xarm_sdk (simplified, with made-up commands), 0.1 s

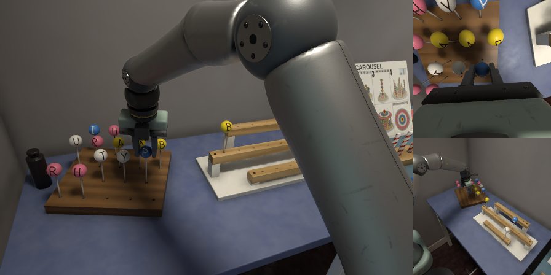R 633 176 132, 14 -1 -99, -32 -95 -3, 32. Base. Camera 45 266 543, 78 -35 -52, -37 -93 6
arm.set_servo_cartesian([633.2, 176.2, 131.8, -178.0, -8.0, -18.8])
arm.set_gripper_position(250)
base.move(0.0, 0.0, 0.0)

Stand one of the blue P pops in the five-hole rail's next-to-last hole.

arm.set_servo_cartesian([635.1, 164.1, 164.8, -177.6, -7.8, -18.4])
arm.set_gripper_position(237)
